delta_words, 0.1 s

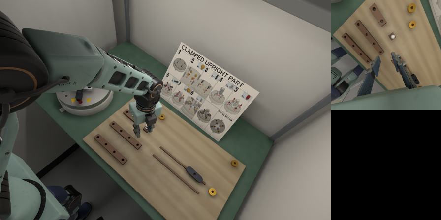R -4 677 343, -1 100 0, 87 1 49, 41. Base. Camera 821, 10 83 55, 99 -12 0

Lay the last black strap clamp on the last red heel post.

R right 51 down 8 near 31 ccw 4
